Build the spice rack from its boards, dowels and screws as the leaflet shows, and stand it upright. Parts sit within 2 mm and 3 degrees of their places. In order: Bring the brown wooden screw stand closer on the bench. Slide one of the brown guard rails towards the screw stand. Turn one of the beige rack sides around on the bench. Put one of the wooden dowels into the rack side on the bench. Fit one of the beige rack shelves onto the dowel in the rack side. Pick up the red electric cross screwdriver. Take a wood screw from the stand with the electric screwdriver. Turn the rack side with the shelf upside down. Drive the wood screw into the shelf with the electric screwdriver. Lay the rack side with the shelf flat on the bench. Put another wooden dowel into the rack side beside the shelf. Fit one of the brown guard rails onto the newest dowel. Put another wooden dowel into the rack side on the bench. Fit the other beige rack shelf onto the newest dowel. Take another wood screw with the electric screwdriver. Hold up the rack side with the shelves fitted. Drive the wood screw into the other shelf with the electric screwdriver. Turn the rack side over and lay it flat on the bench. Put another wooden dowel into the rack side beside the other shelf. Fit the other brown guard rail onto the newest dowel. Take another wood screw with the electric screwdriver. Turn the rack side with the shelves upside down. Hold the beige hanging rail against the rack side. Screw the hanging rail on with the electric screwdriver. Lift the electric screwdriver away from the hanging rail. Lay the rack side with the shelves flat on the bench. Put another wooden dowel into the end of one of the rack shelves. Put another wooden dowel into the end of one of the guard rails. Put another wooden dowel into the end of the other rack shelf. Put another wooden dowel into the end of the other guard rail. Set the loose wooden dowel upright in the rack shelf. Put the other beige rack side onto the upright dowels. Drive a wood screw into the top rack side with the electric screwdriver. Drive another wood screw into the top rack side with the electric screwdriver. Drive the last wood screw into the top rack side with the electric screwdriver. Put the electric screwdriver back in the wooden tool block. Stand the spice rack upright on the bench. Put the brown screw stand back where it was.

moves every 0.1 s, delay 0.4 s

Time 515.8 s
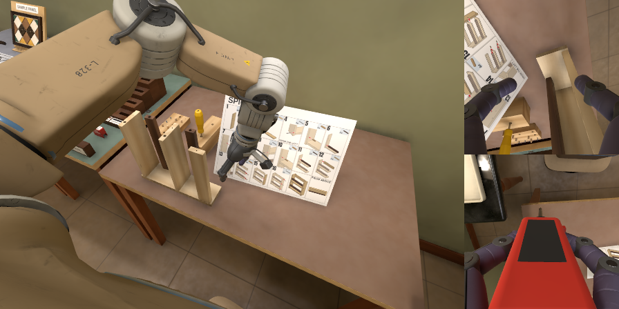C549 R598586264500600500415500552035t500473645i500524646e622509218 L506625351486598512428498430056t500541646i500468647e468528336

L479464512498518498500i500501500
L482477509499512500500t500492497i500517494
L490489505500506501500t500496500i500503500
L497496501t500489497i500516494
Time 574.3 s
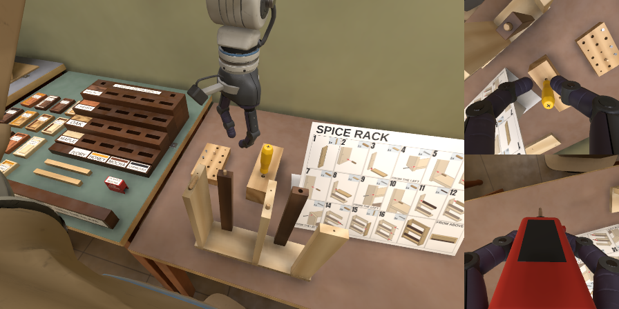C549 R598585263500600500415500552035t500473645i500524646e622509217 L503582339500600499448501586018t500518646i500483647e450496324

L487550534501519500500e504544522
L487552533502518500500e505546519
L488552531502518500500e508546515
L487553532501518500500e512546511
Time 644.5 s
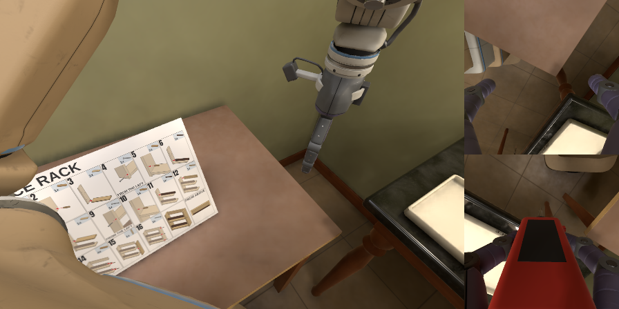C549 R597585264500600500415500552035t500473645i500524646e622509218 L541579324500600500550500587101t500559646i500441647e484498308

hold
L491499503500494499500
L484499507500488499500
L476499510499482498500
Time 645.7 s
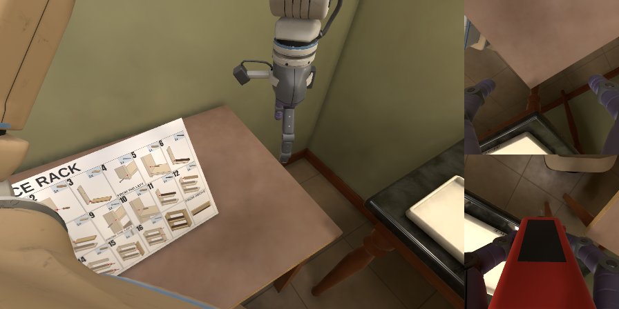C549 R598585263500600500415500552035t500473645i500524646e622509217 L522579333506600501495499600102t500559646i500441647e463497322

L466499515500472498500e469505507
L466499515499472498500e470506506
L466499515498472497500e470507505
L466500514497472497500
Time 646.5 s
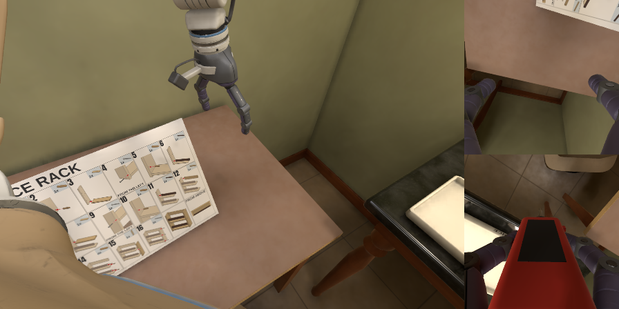C549 R598585263500600500415500552035t500473645i500524646e623509217 L495579347512599505422506563102t500559646i500441647e434502329

L467499513497473497500e476502492
L467498513497472497500e477507494
L467499513497472497500e478511496
L467499514497472496500e478512495
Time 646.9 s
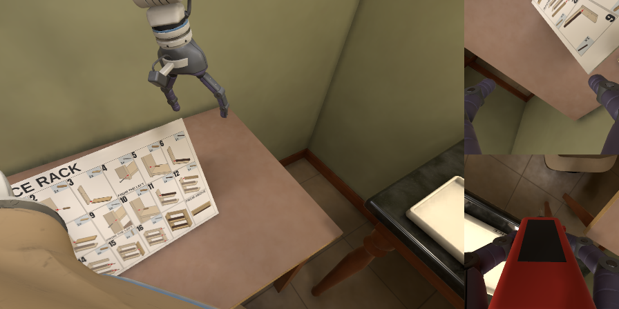C549 R598585263500600500415500552035t500473645i500524646e623509217 L481579354515599506404513525102t500559646i500441647e420506327

L467501514497472496500
L467508514497472497500
L468516513497473497500
L467526514496473496500
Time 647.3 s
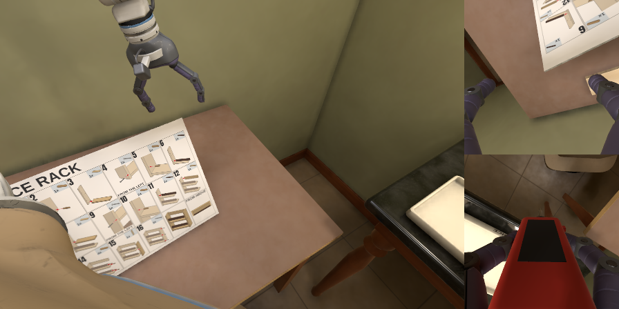C549 R598585263500600500415500552035t500473645i500524646e623509217 L467579360518598508403519483102t500559646i500441647e409510325

L467532514496473495500
L466535514496472495500
L467534513496472495500
L467534513495472495500
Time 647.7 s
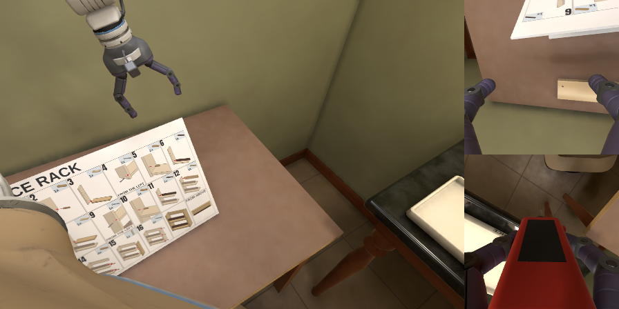C549 R598585263500600500415500552035t500473645i500524646e623509217 L453586367520597510419522445102t500559646i500441647e400519323

L468534513495473495500
L469533513496473495500
L467533513495473495500e496519500
L467533512495473495500e499518501
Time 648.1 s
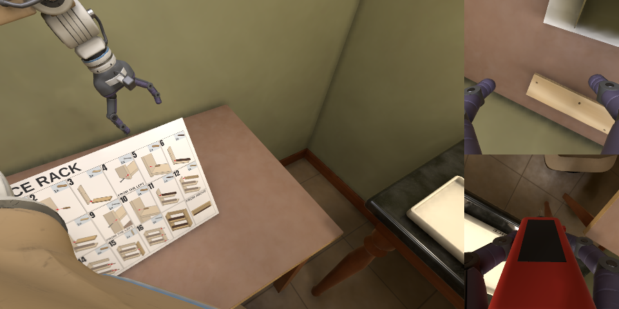C549 R598585263500600500415500552035t500473645i500524646e623509217 L438602374524597511451522416102t500559646i500441647e393530321

L467534512494473495500e502514504
L468533512495473494500e504513506
L469533512495473494500
L469532510495474495500
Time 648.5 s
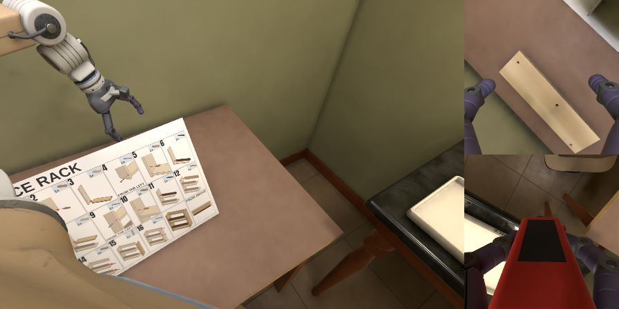C549 R598585263500600500415500552035t500473645i500524646e623509217 L425617380526596513490516402102t500559646i500441647e391539320

L472529510495477495500
L479521508496482496500
L487514505498487498500
L494506502500493499500
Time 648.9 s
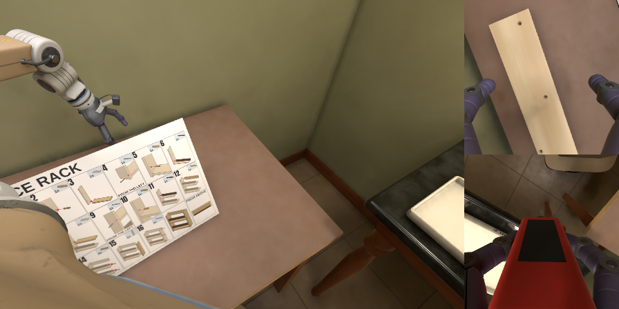C549 R598585263500600500415500552035t500473645i500524646e623509217 L411632386529595514530506405102t500559646i500441647e394544323

hold
L500498498
hold
hold
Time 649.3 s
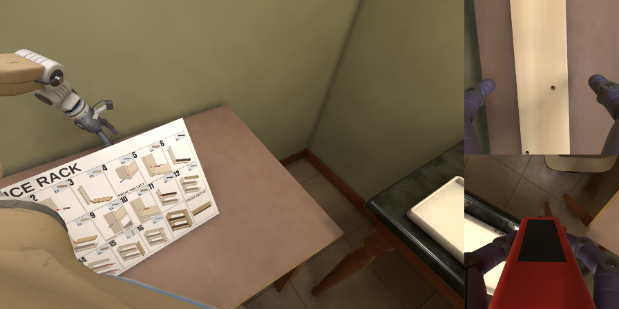C549 R598585263500600500415500552035t500473645i500524646e623509217 L404640389530594516548500412102t500559646i500441647e398549326

hold
L502497498
L503497498
L503497499
hold
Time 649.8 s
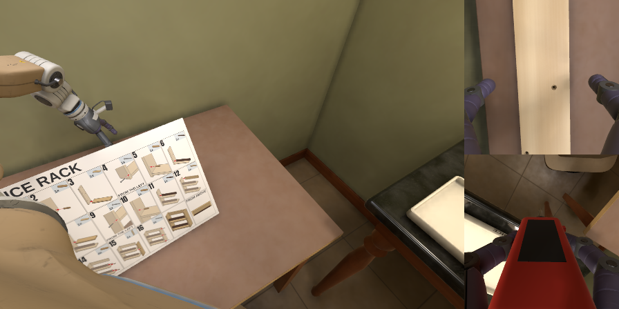C549 R598585263500600500415500552035t500473645i500524646e623509217 L404640389530594516548500412102t500559646i500441647e398549326

L501498498
hold
L500500498
L499509498
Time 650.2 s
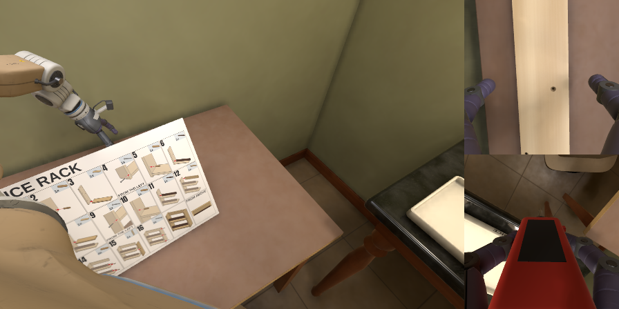C549 R598585263500600500415500552035t500473645i500524646e623509217 L405640389530594517548500412102t500559646i500441647e398549326

L498519497
L498524497
L499524497
L500520497
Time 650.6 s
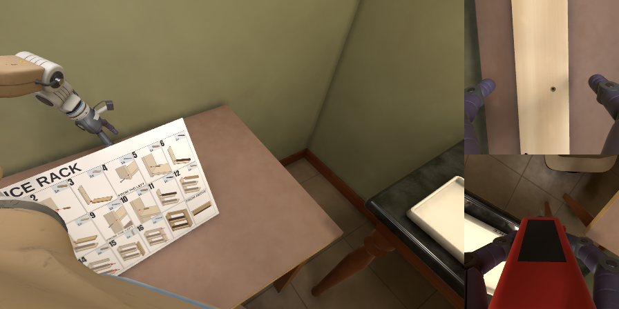C549 R598585263500600500415500552035t500473645i500524646e623509217 L405641389530594516548500412102t500559646i500441647e398550326

L500515498
L500507498
L501502498500500500500
hold
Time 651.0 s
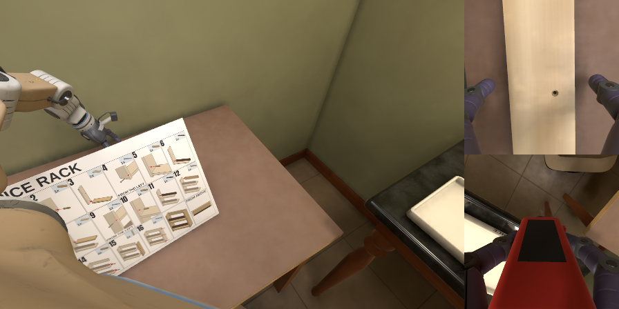C549 R598585263500600500415500552035t500473645i500524646e623509217 L404652388530594516548500412102t500559646i500441647e402557328

Rt500540480i500448464 L500497499
hold
hold
Lt500495500i500504500
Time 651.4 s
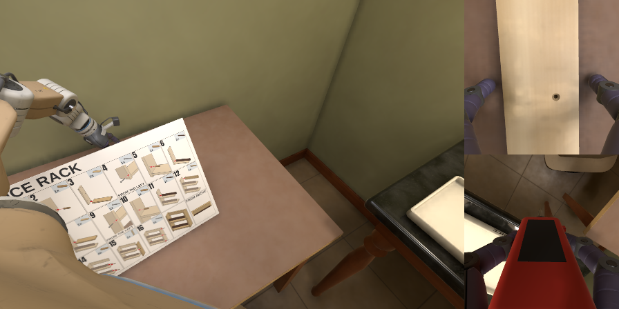C549 R598585263500600500415500552035t500473645i500524646e623509217 L404655388530594516548499412102t500559646i500441647e403559328

L501498498
Li500504500
Lt500498500i500504500
Li500504500
Lt500498500i500504500
Lt500497500i500504500
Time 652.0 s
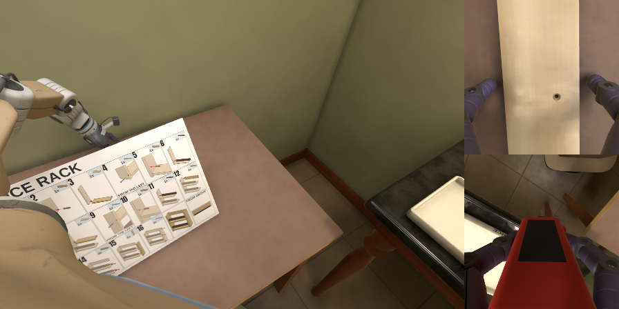C549 R598585263500600500415500552035t500473645i500524646e623509217 L404655388530594516548500412095t500555646i500444647e403559328

Lt500497500i500504500
Lt500497500i500505500
Lt500497500i500505500
Lt500497500i500505500
Lt500497500i500500499
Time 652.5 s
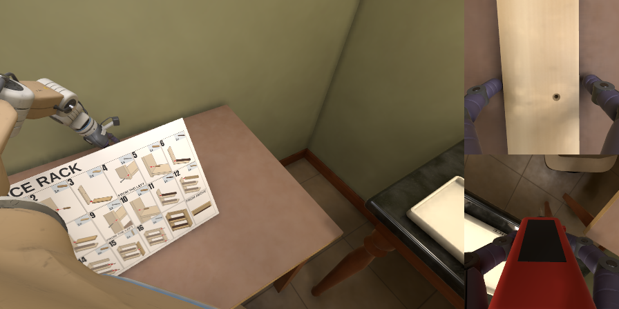C549 R598585263500600500415500552035t500473645i500524646e623509217 L404655388530594516548500412085t500551646i500450647e403559328

Li500506500
Lt500483499i500527496
Lt500467494i500550486
Lt500456488i500560475
hold
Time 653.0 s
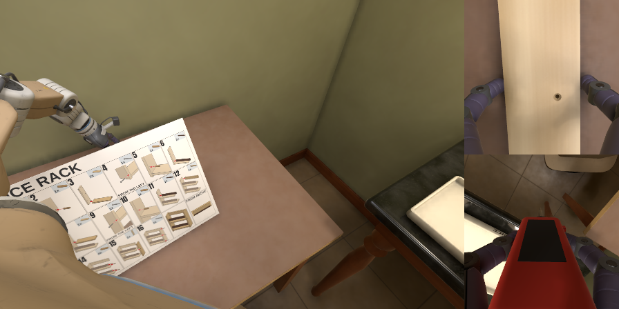C549 R598585263500600500415500552035t500473645i500524646e623509217 L404655388530594516548500412078t500548646i500453646e403559328

Lt500453485i500561472
hold
Lt500454486
Lt500455486
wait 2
L500497498
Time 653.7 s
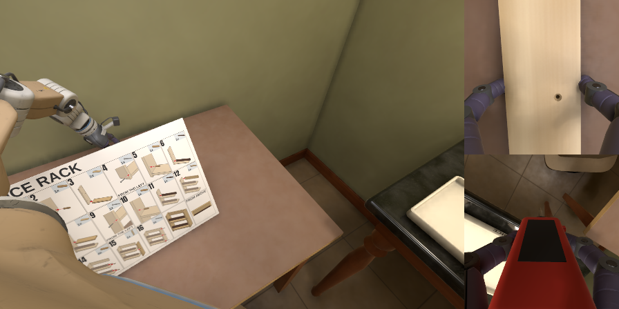C549 R598585263500600500415500552035t500473645i500524646e623509217 L404655388530594516548500412072t500546646i500457646e403559328

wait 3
L500491498
L500484498
L500477498
L501474498
L501477498
L501484498
L501490498
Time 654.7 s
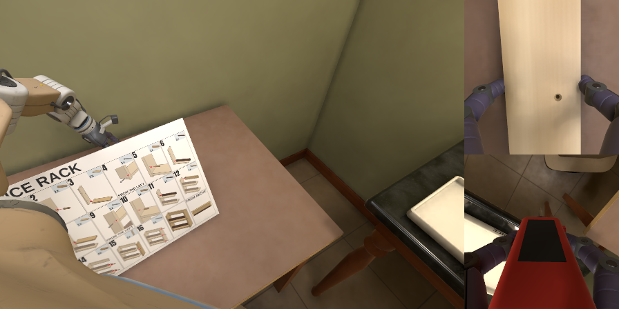C549 R598585263500600500415500552035t500473645i500524646e623509217 L404651388530594516548500412072t500546646i500457646e400555327

hold
hold
hold
hold
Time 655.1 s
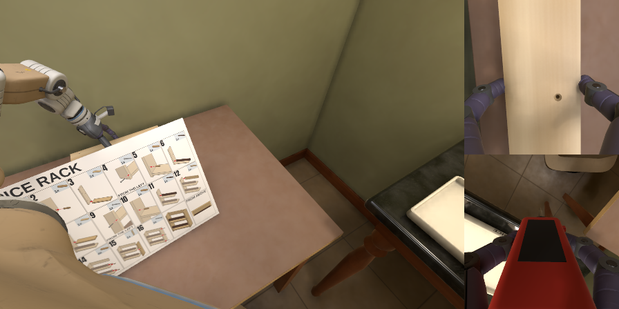C549 R598585263500600500415500552035t500473645i500524646e623509217 L404643388530594516548500412072t500546646i500457646e398551326

hold
hold
L500498498
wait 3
L501485498
L501470499
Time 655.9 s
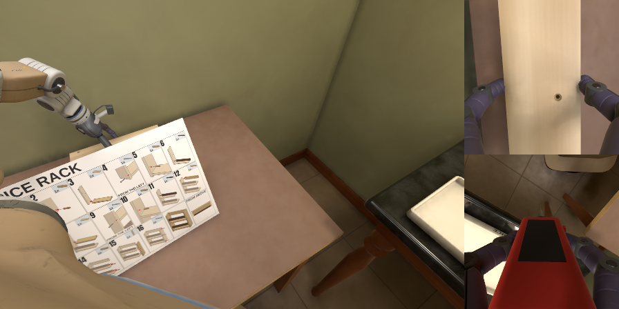C549 R598585263500600500415500552035t500473645i500524646e623509217 L404643388530594516548500412072t500546646i500457646e398551326

L501454499
L503444497
L513440495501502501500
L524442493501505502500
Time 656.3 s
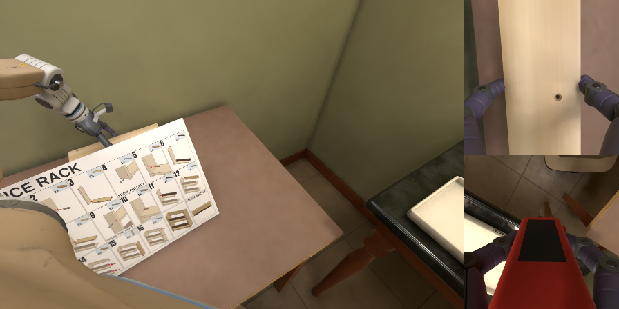C549 R598585263500600500415500552035t500473645i500524646e623509217 L404638388530594516548500412072t500546646i500457646e397548325

L536448490502507504500e496484494
L546455488502509505500e499485497
L551459486503510506500e505485503
L552459486503510506500e511479507
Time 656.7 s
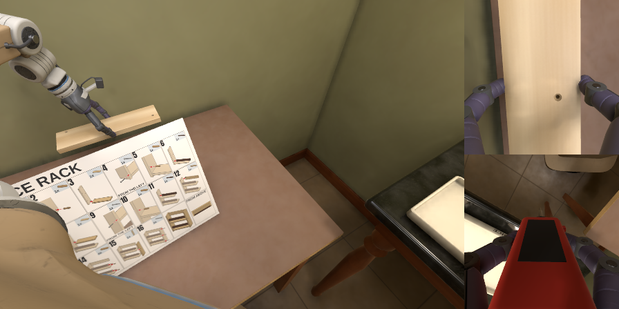C549 R598585263500600500415500552035t500473645i500524646e623509217 L409614387529594517545502411072t500546646i500457646e392540322

L553458486503511506500e516468508
L551460486503511505500e522464510
L552459486503510505500e527463510
L551460486503510505500e532463510
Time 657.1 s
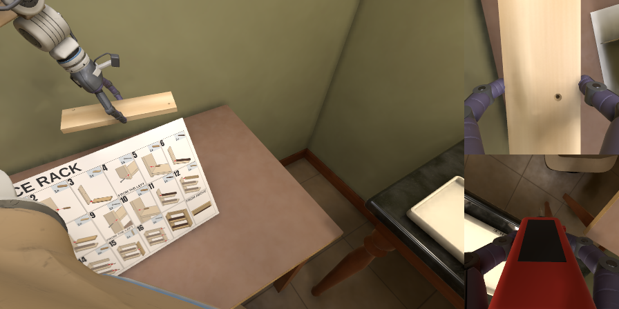C549 R598585263500600500415500552035t500473645i500524646e623509217 L429597382523596518532510406072t500546646i500457646e393533321

L551460486503510505500e537458506
L552459486503511505500e542456503
L551460486503510506500e546457498
L551460486503511506500e550461495
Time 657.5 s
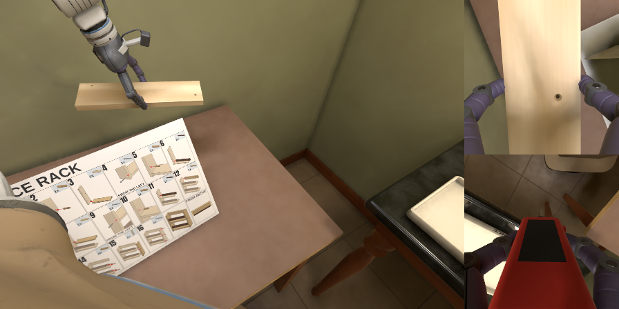C549 R598585263500600500415500552035t500473645i500524646e623509217 L450581377517596520517517403072t500546646i500457646e402518324

L549463484503514506500e550464490
L543469482503518507500e546469487
L526482481502522508500e531480489
L512495480500525509500e516490493
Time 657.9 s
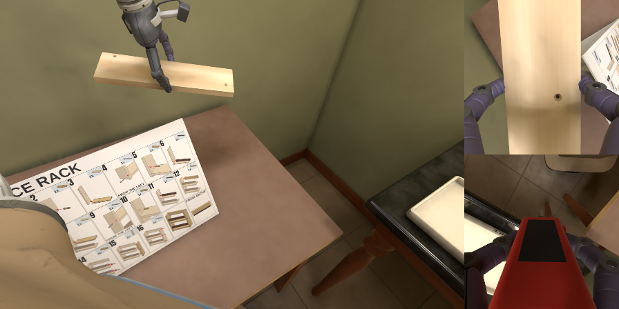C549 R598585263500600500415500552035t500473645i500524646e623509217 L472564371512597522500522403072t500546646i500457646e421500323

L503503480499527509500e509495496
L501505481499527509500e506496497
L501505481499527509500e506496497
L502504481499526508500e506496497
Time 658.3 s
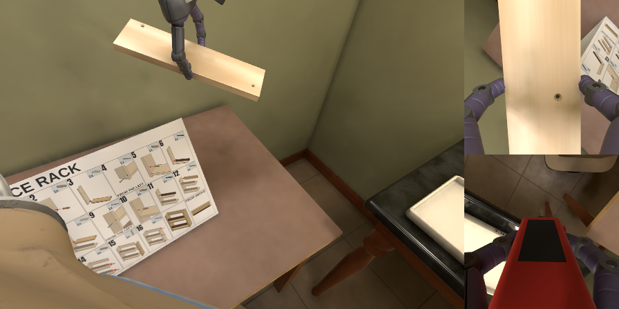C549 R598585263500600500415500552035t500473645i500524646e622509217 L484557364506597522466523409072t500546646i500457646e433490319

L501502487499516505500e505498498
hold
hold
hold
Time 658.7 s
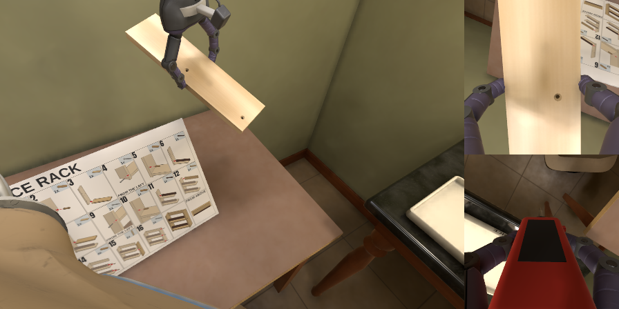C549 R598585263500600500415500552035t500473645i500524646e623509217 L485560356502598519431515429072t500546646i500457646e435488317

hold
hold
L498499499
hold
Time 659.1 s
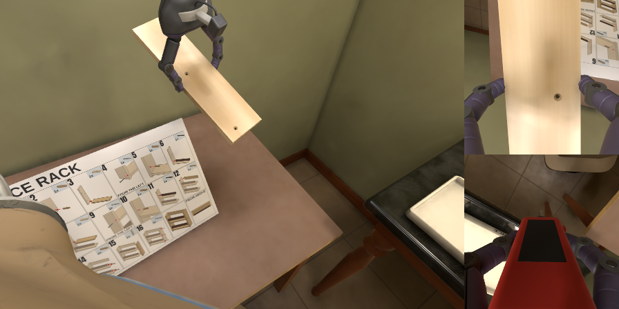C549 R598585263500600500415500552035t500473645i500524646e623509217 L485560355501598519428514432072t500546646i500457646e435488316

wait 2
L500501491500512504500
L501503483500523508500
L502504479500528509500
L502505479499527509500
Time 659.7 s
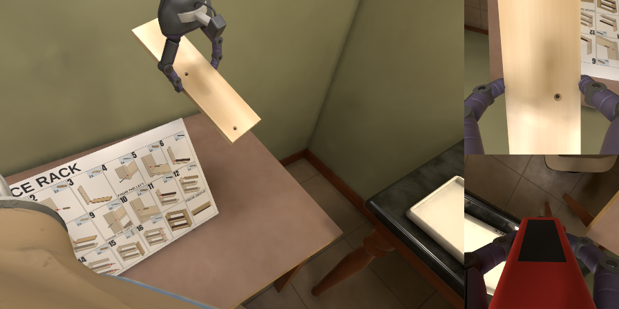C549 R598585263500600500415500552035t500473645i500524646e623509217 L485560355501598519428514432072t500546646i500457646e435488317

L502505479497527509500e510495495
L502505480496527508500e510495495
L502505480495527508500e509497496
L502505480495528508500e510498497
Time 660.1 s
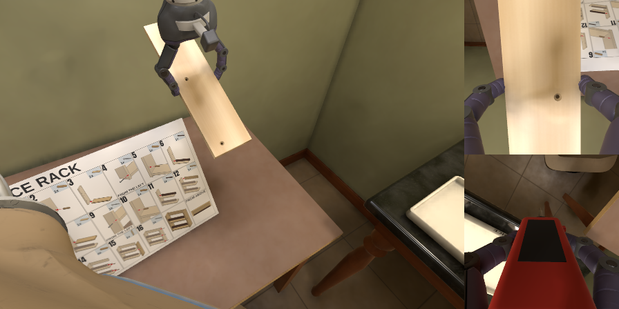C549 R598585263500600500415500552035t500473645i500524646e623509217 L485562349497598519409505458072t500546646i500457646e437487315

L502505480495527508500e511497496
L502504481495526507500e511497496
L501504480495527507500e512497496
L501505480495527508500e513497496
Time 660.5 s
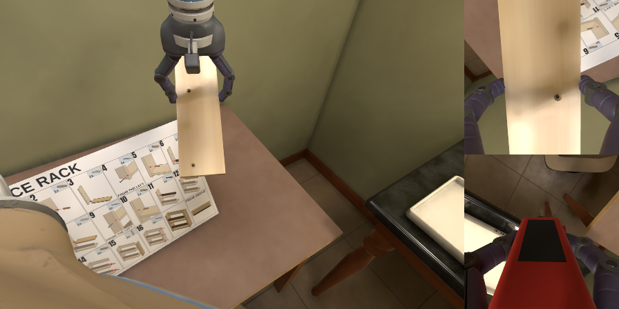C549 R598585263500600500415500552035t500473645i500524646e623509217 L486565340491598516400491499072t500546646i500457646e441485313

L502505480495527508500e514498496
L502505480495526507500e513498496
L501505480493526506500e511498496
L501504481492527506500e511500498
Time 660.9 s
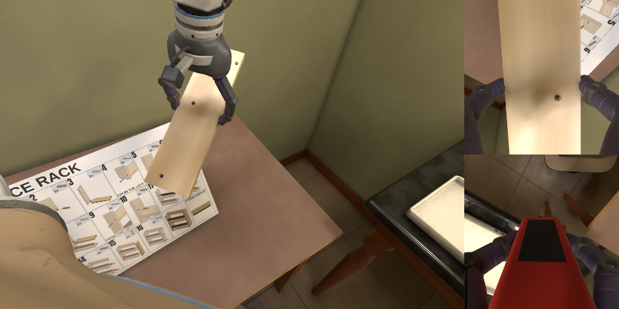C549 R598585263500600500415500552035t500473645i500524646e622509217 L487568332486598514410481539072t500545646i500457646e445483311

L501504481492527506500e511505505
L502505480492526506500
L502506481491526506500
L501505481491526506500
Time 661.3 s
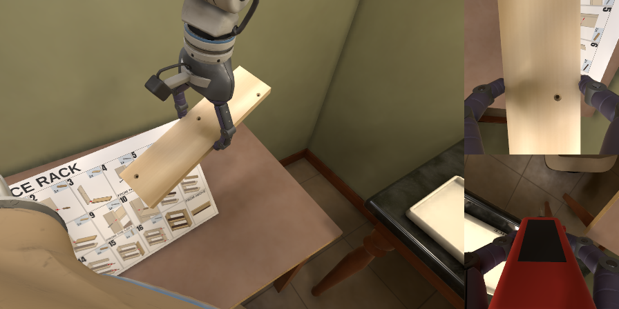C549 R598585263500600500415500552035t500473645i500524646e622509217 L488571324480597512435478572072t500545646i500457646e449482309

L501505480491526506500
L501505480491526505500
L501505481491526505500
L501504483492523505500
